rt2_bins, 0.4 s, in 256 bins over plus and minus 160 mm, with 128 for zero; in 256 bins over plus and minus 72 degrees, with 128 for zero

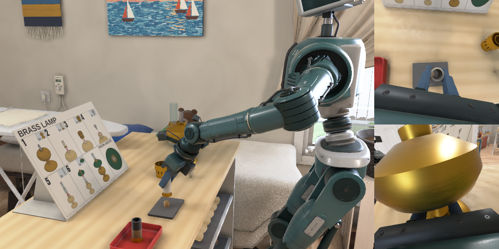R 556 9 58, 45 87 -17, 89 -46 0, 38. L 477 396 88, 52 -14 -85, -26 -97 0, 25. Base. Camera 117 1373 566, 28 -92 -27, -96 -29 0

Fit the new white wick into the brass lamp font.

0 128 128 128 128 128 128 189 138 73 175 128 128 120 210 128 128 128
